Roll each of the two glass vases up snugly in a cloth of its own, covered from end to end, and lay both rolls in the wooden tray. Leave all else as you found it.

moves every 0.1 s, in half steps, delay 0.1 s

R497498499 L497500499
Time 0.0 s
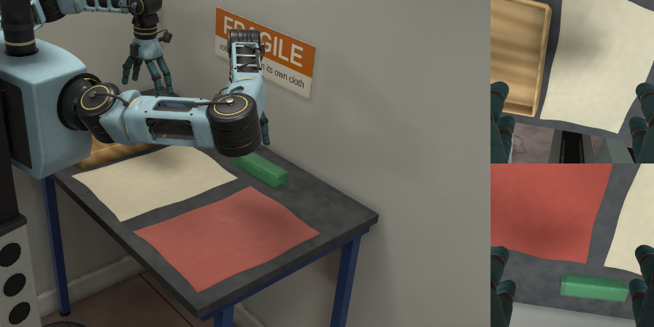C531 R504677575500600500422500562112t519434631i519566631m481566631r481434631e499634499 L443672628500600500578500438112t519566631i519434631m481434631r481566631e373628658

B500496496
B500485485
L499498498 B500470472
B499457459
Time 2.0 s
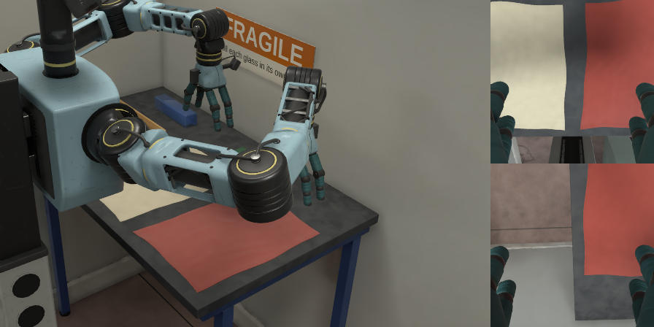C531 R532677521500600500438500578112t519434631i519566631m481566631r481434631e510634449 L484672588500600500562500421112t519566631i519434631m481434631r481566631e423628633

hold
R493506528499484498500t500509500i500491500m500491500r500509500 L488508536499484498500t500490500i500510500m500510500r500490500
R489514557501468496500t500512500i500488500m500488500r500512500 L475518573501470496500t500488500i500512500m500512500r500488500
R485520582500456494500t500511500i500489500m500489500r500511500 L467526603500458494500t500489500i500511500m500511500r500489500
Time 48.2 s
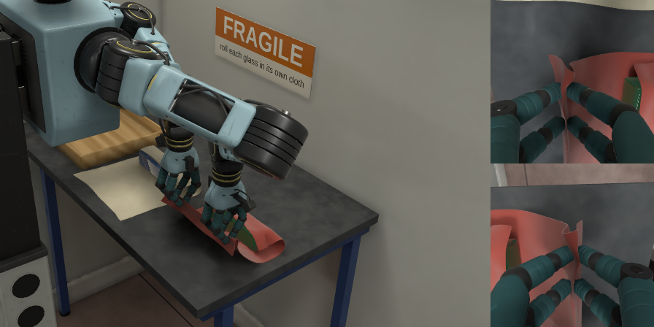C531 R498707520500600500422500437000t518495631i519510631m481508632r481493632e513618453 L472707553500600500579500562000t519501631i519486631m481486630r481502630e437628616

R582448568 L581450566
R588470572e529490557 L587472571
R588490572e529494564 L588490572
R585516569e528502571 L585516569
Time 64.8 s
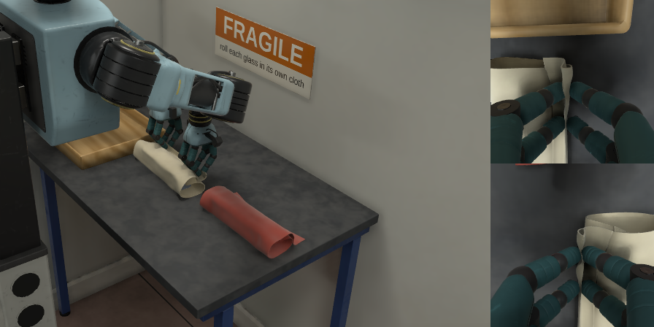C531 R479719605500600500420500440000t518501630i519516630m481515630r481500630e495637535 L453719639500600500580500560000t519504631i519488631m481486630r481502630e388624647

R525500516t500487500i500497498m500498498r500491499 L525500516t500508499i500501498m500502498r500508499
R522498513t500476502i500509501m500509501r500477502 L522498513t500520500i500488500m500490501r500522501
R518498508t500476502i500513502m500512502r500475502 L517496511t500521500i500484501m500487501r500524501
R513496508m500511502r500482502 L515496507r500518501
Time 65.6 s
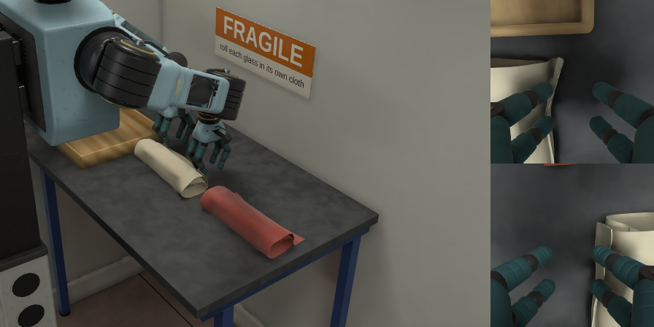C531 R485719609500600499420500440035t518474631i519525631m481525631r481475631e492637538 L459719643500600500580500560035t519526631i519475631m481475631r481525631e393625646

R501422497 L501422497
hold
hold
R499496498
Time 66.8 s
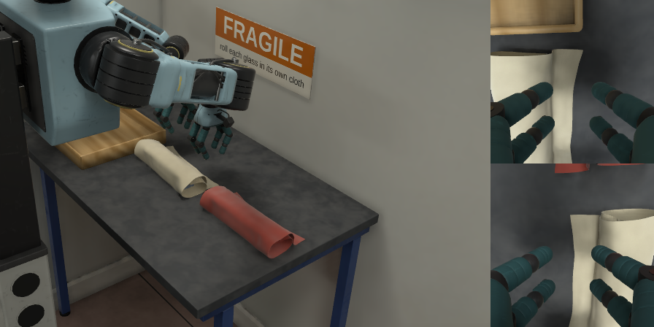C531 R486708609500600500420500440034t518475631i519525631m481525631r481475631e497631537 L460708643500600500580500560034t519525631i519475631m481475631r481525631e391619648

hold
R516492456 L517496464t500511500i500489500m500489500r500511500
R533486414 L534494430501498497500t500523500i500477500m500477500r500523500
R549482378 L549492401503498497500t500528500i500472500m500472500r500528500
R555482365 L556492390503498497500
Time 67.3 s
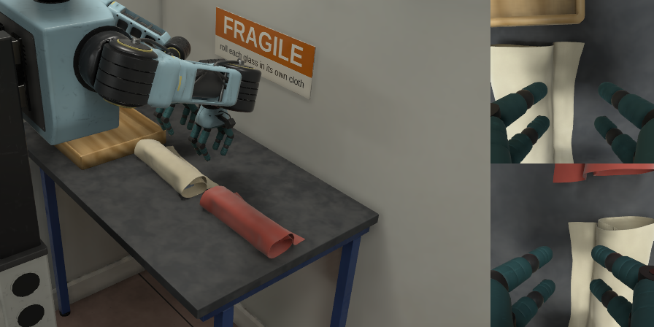C531 R488707605501600500420500440034t518475631i519525631m481525631r481475631e502631532 L462707639500600500580500561054t519536631i519465631m481465631r481535631e393619647

R555482363e573478380 L554492391503498497500
R552482366e561472380 L551492394502498495500
R550482367498498501500 L551492394502498495500
R550482367 L551492394502500495500
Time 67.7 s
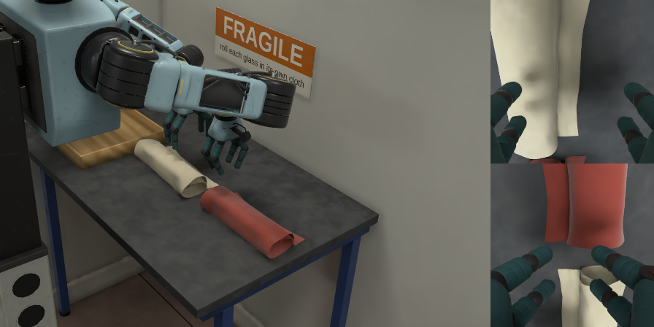C531 R497704582501600501420501440034t518475631i519525631m481525631r481475631e516627511 L471706622502600502579497562094t519555631i519446631m481446631r481554631e404621644

R550482367 L551492394502500495500
R552482366 L553492394502500495500
R552482366 L553492394502498495500
R552484368 L551492394502498495500e578510440
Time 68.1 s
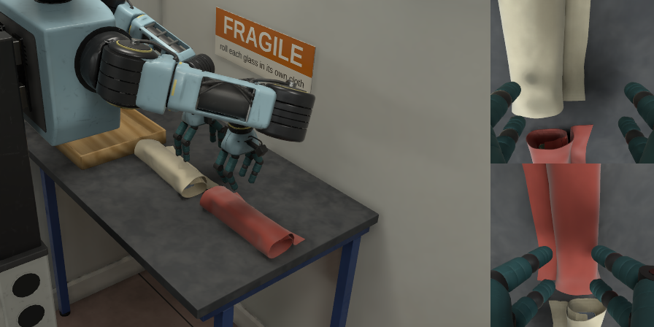C531 R506701561501600501421501439034t518475631i519525631m481525631r481475631e521623489 L480705604505600504578494562094t519555631i519445631m481445631r481555631e416623638

R550484369 L551492394502498495500e573504437
R550482369 L549492395502498495500
R550482369498498501500 L550492397502498495500
R550482369 L548494398502498495500
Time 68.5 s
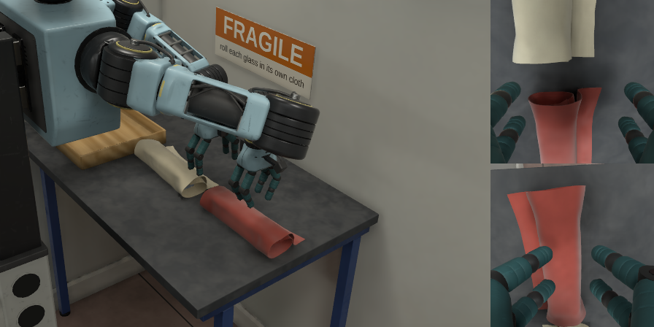C531 R515699539500600501421501439034t518475631i519525631m481525631r481475631e519618466 L490704586507600506577491563094t519555631i519445631m481445631r481555631e429625628

R550482369 L547502402502500495500
R550482369 L545512407502500495500
R549482370 L541528415
R545482377 L535536426
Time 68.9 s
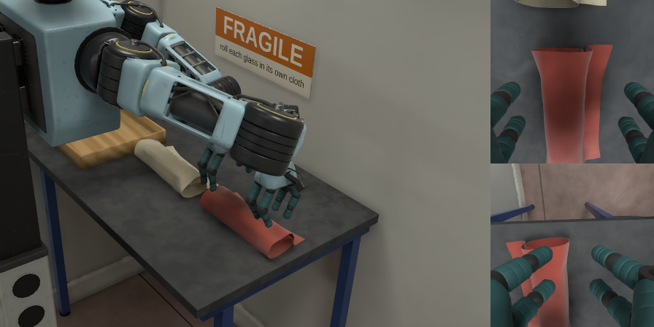C531 R523696520500600501421500438034t518475631i519525631m481525631r481475631e509613447 L497704572508599507577489563094t519555631i519445631m481445631r481555631e438627614

R532488412 L522532449
R515492454
hold
hold
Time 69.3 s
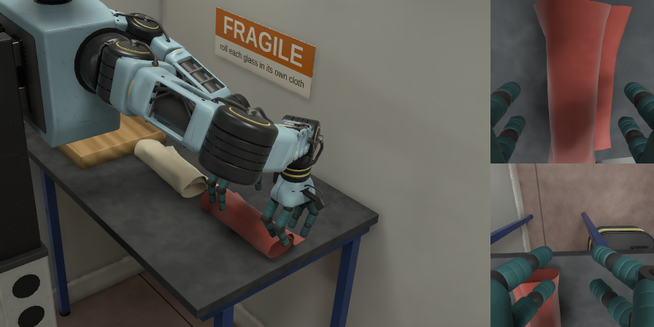C531 R530694500500600501421500438034t518475631i519525631m481525631r481475631e500610436 L504709559509599508577488563094t519555631i519445631m481445631r481555631e442631602

hold
L497498499
hold
hold
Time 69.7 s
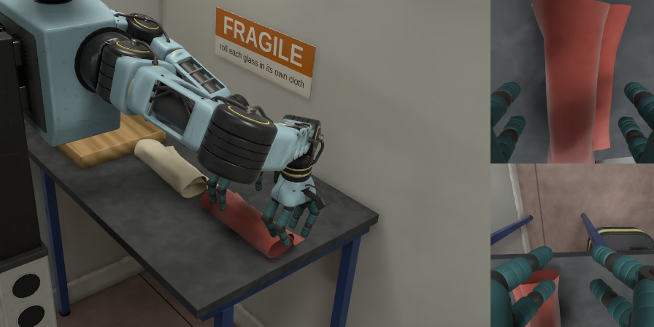C531 R530694501500600500421500438034t518475631i519525631m481525631r481475631e500610436 L504710560510599508577488563094t519555631i519445631m481445631r481555631e442631602

R496498501
R495498504
hold
hold
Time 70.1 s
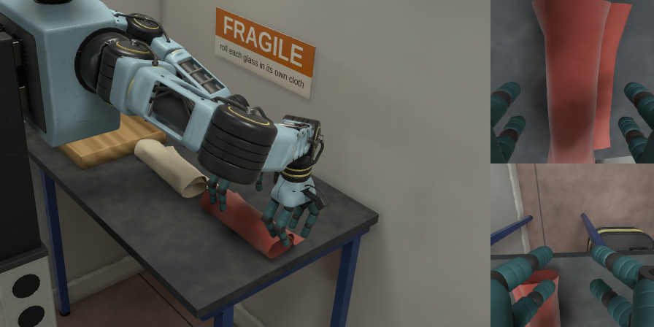C531 R530694501500600500421500438034t518475631i519525631m481525631r481475631e500610436 L504710559510599508577488563094t519555631i519445631m481445631r481555631e442631602

hold
L499522503
L501542504
R498500501 L502558506
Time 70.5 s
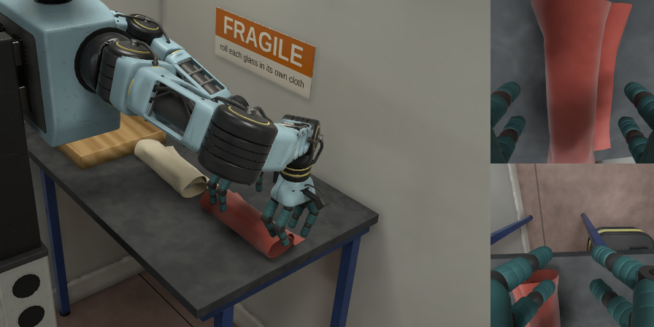C531 R530694501500600500421500438034t518475631i519525631m481525631r481475631e500610436 L504710560510599508577488563094t519555631i519445631m481445631r481555631e442631602

L502556506
L502554506
L501550504
L499536504
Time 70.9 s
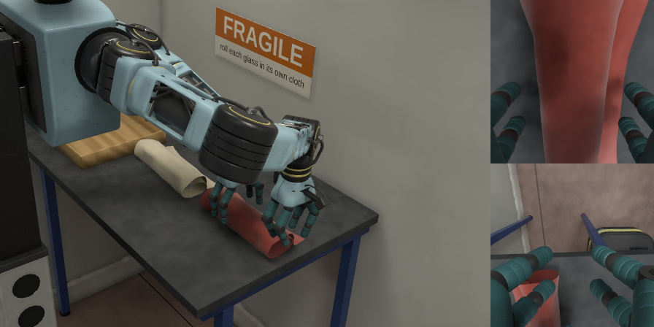C531 R530694501500600500421500438034t518475631i519525631m481525631r481475631e500610437 L505721560509599508577488563094t519555631i519445631m481445631r481555631e442636597

L498518501
hold
hold
hold
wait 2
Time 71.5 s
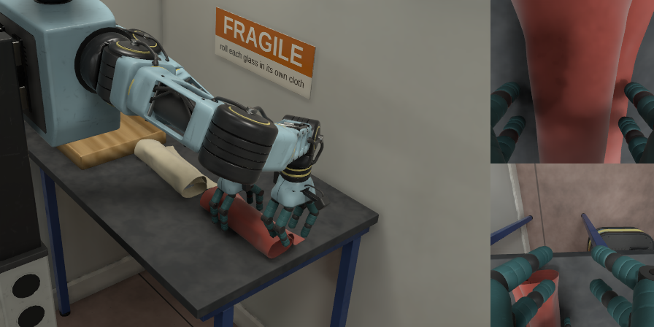C531 R530694501500600500421500438034t518475631i519525631m481525631r481475631e500610437 L505725561510599508577488563094t519555631i519445631m481445631r481555631e441638595

L495500504
hold
hold
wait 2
Lt500488500i500513500m500513500r500487500
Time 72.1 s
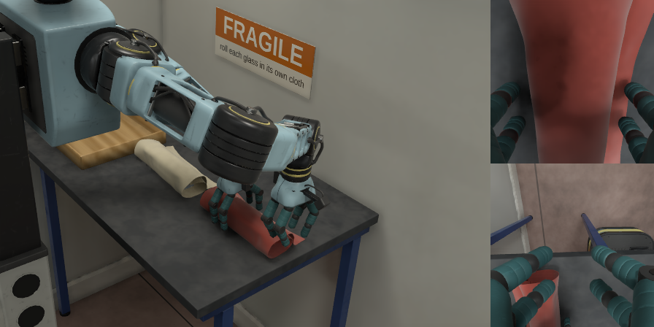C531 R530694501500600500421500438034t518475631i519525631m481525631r481475631e500610437 L505725561510599508577488563094t519555631i519445631m481445631r481555631e441638595

hold
Lt500488500i500512500m500512500r500488500
Lt500488500i500512500m500512500r500488500
Lt500488500i500512500m500512500r500488500
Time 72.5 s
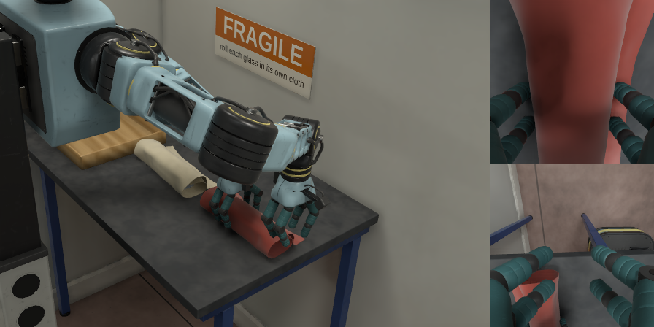C531 R530694501500600500421500438034t518475631i519525631m481525631r481475631e500610437 L505725561510599508577488563071t519543631i519456631m481456631r481543631e441638595

Lt500488500i500512500m500512500r500488500
Lt500496500i500504500m500504500r500496500
Lt500490498i500515497m500516497r500485497
Lt500481495i500529492m500529492r500472492
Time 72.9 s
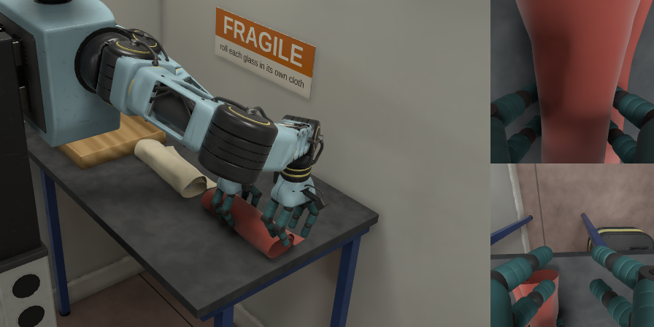C531 R530694501500600500421500438034t518475631i519525631m481525631r481475631e500610437 L505725561510599508577488563048t519531631i519467631m481467631r481531631e441638595

Lt500475492i500538486m500538486r500464486
Lt500475492
Li500537485m500538485
L498480501r500465486
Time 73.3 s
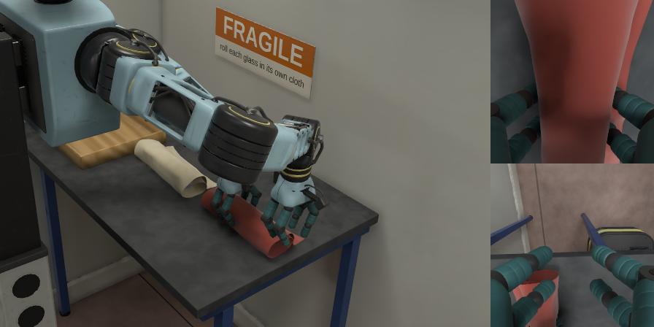C531 R530694501500600500421500438034t518475631i519525631m481525631r481475631e500610437 L505725561509599508577488563045t519530631i519469631m481468631r481529631e441638595

L498452501
L498418501
L498392501i500538485m500538485
L495376504
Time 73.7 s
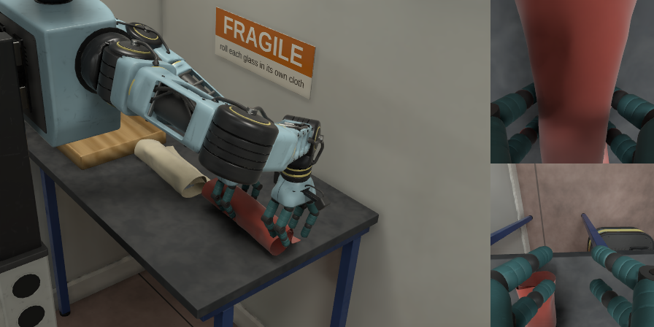C531 R530694501500600500421500438034t518475631i519525631m481525631r481475631e500610437 L505717561510599508577487563044t519529630i519469631m481468631r481529631e442635598

L488376509
L474392522
L454420542
L431448568
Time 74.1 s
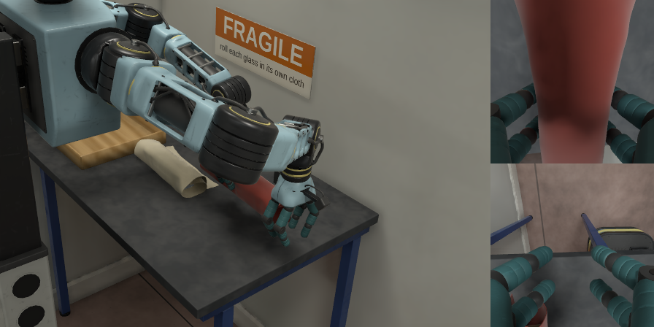C531 R530694501500600500421500438034t518475631i519525631m481525631r481475631e500610437 L503698563510599508577487563044t519529630i519469631m481468631r481529631e442626607

L412472587
L399488598
L393496605
L391498605
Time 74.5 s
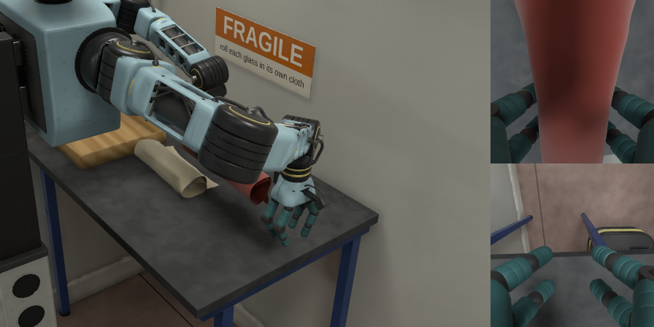C531 R530694501500600500421500438034t518475631i519525631m481525631r481475631e500610437 L489693577511599508577487563044t519529630i519469631m481468631r481529631e433621624

L391498605
L391500605e384480578
L391500603e376478568
L393500603e370474558
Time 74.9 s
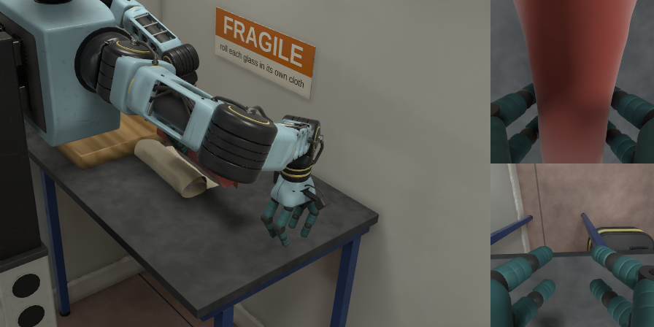C531 R530694501500600500421500438034t518475631i519525631m481525631r481475631e500610436 L474693592510599508577487563044t519529630i519469631m481468631r481529631e415619640

L393498603
L393498605
L391498605
L391498605
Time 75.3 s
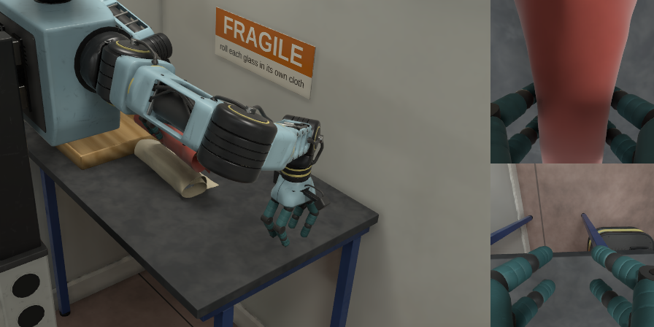C531 R530694501500600500421500438034t518475631i519525631m481525631r481475631e500610436 L454693612510599508577487563044t519529630i519469631m481468631r481529631e392615648

L391498603
L393498603
L394498602
L394498602
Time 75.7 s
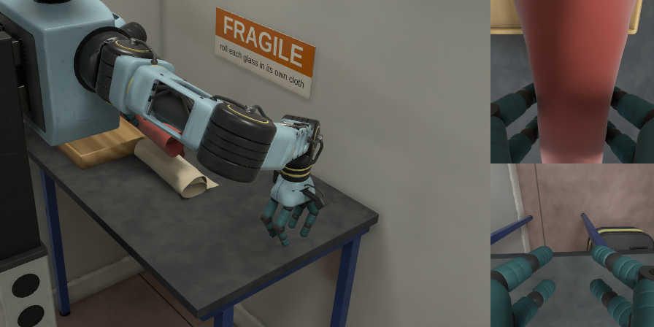C531 R530694501500600500421500438034t518475631i519525631m481525631r481475631e500610436 L439693627510599508577487563044t519529630i519469631m481468631r481529631e365613647

L394500602
L394498602
L394498602
L394496602e428494443
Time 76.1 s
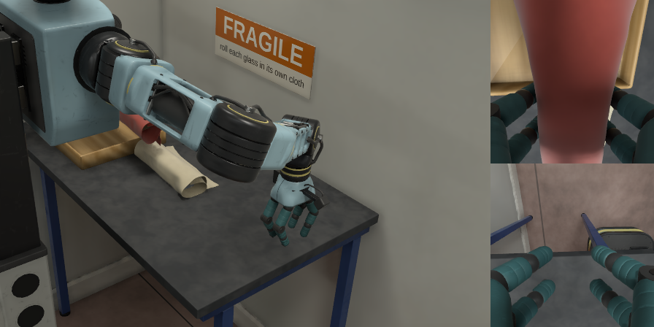C531 R530694501500600500421500438034t518475631i519525631m481525631r481475631e500610437 L419693647510599507577488563044t519529630i519469631m481468631r481529631e345611639

L394498602e441500449
L399504598
L407514591
L425538574
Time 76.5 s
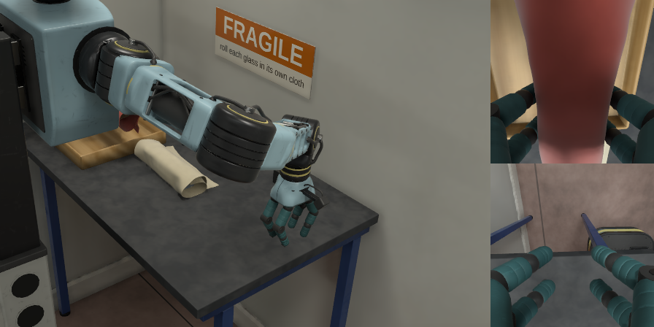C531 R530694501500600500421500438034t518475631i519525631m481525631r481475631e500610437 L402694664510599507577488563044t519529630i519469631m481468631r481529631e333610630

L443566555
L464570534
L480548516
hold
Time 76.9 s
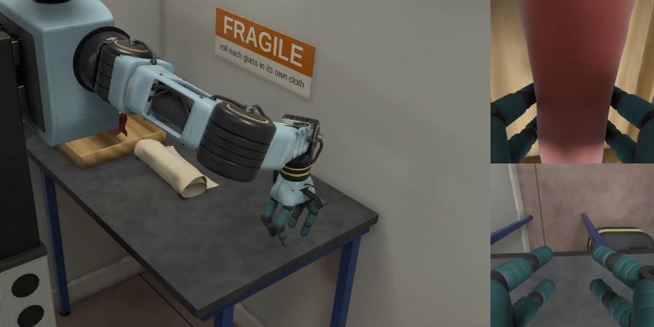C531 R530694501500600500421500438034t518475631i519525631m481525631r481475631e500610437 L393704673510599507577488563044t519529630i519469631m481468631r481529631e333610630

hold
hold
hold
hold
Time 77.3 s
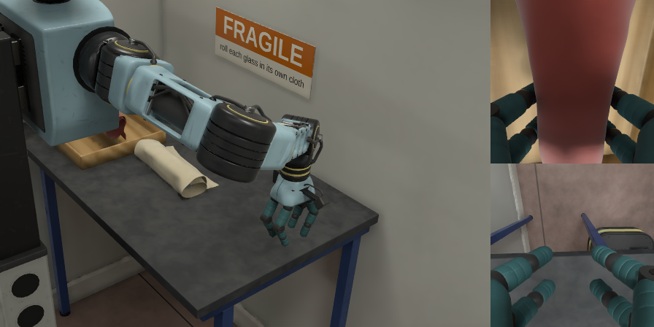C531 R530694501500600500421500438034t518475631i519525631m481525631r481475631e500610437 L392705673510599508577488563044t519529630i519469631m481468631r481529631e334610631

hold
hold
hold
hold
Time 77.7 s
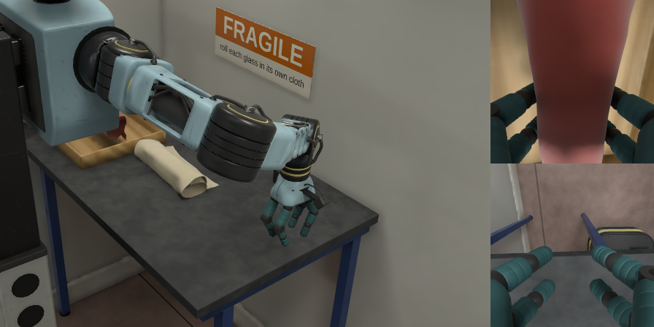C531 R530694501500600500421500438034t518475631i519525631m481525631r481475631e500610437 L392705673509599508577488563044t519529630i519469631m481468631r481529631e334610631

hold
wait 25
L501520502
L502540506
L511552513
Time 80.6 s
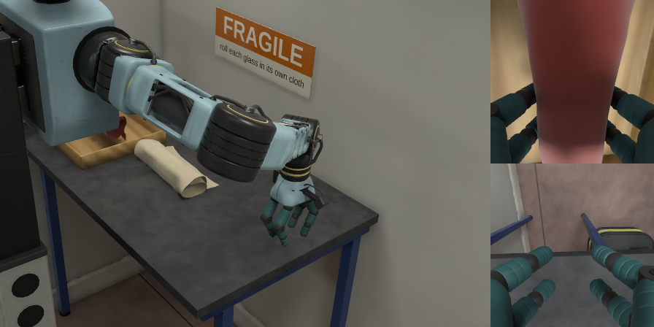C531 R530694501500600500421500438034t518475631i519525631m481525631r481475631e500610437 L392706674510599508577488563044t519529630i519469631m481468631r481529631e335610631

L520546520
L528538526
L532536524
L535534526
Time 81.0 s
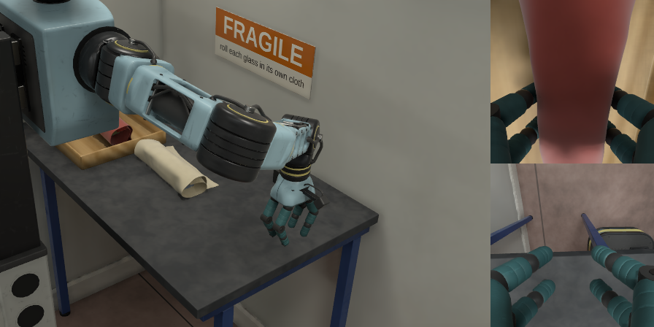C531 R530694501500600500421500438034t518475631i519525631m481525631r481475631e500610437 L395715677509599508577488563044t519529630i519469631m481468631r481529631e342612637

L534532524
L526528520
L518522515
L509516507
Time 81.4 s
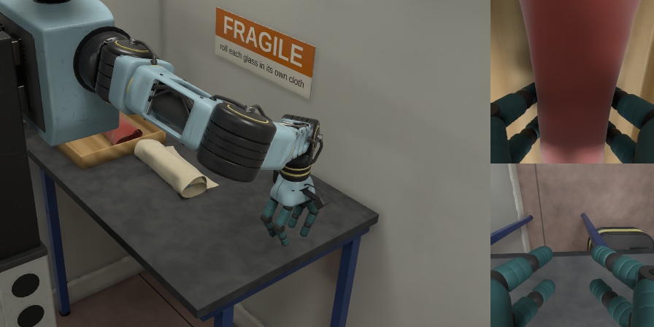C531 R530694501500600500421500438034t518475631i519525631m481525631r481475631e500610437 L401721681510599507577488563044t519529630i519469631m481468631r481529631e351614642

hold
hold
hold
hold
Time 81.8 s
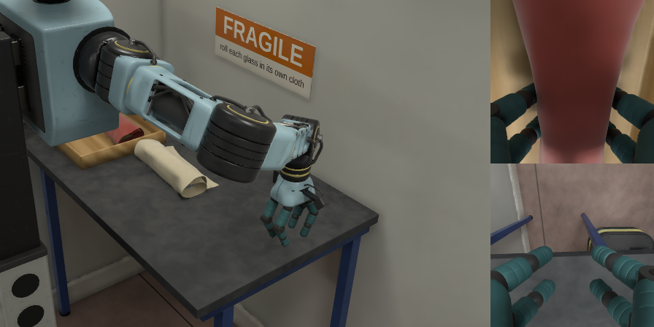C531 R530694501500600500421500438034t518475631i519525631m481525631r481475631e500610437 L402722682510599507577488563044t519529630i519469631m481469631r481529631e353615643

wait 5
L498500501
L497496499t500482495i500530490m500531490r500472490
L497486499t500502501i500507500m500507500r500496500
L495472498t500521501i500482501m500483501r500520501
L494460496t499526500i500476500m500476500r500526500
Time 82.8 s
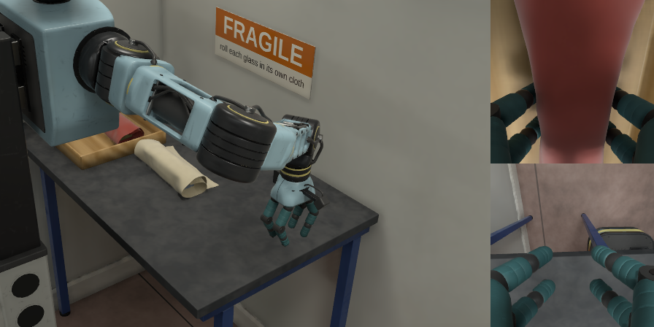C531 R530694501500600500421500438034t518475631i519525631m481525631r481475631e500610437 L402722682510599507577488563045t519529630i519469631m481468631r481529631e353615643

L495452493t499523499i500475499m500475499r500526499
L497434492t500509499i500487498m500487498r500513498
L505418490i500496499m500496499r500504499
L522420473499500503500t500499500
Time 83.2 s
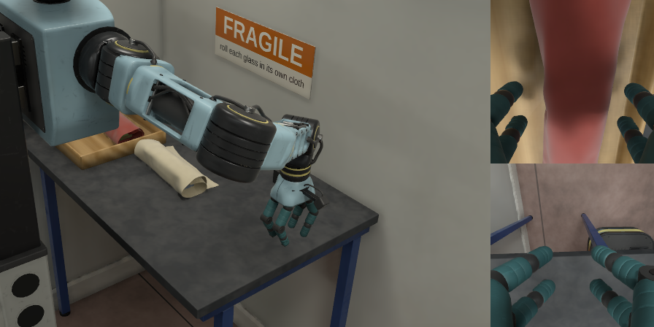C531 R530694501500600500421500438034t518475631i519525631m481525631r481475631e500610437 L401716682510599508577487563093t518555631i519447632m481447632r481554632e348613641

L543440448497500503500
L565466421495502504500
L582484404495502504500
L590494395496504506500
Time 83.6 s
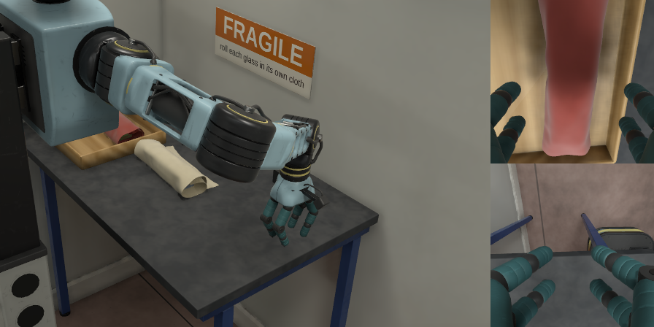C531 R530694501500600500421500438034t518475631i519525631m481525631r481475631e500610437 L407703675508599507577489563094t518555631i519445631m481445631r481556631e344611639

L591498393496504506500
L590500391495504504500e567504533
L590500391495504504500
L590498391495502504500
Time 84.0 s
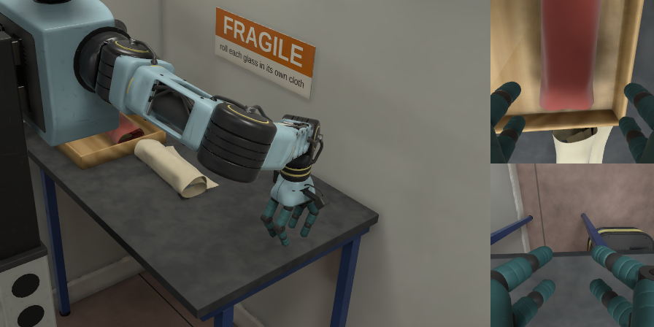C531 R530694501500600500421500438034t518475631i519525631m481525631r481475631e500610437 L422703657505600505578493562094t518555631i519445631m481445631r481556631e353612643

L590498391495502504500
L590500391495502504500
L591500393495504504500
L588506396495504504500e622514507
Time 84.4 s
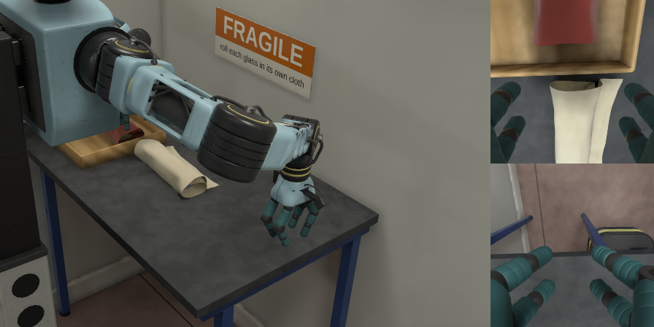C531 R530694501500600500421500438034t518475631i519525631m481525631r481475631e500610437 L438703639502600503579496561094t518555631i519445631m481445631r481556631e369614648

L583512400
L577528406496502501500
L567540416
L545536443
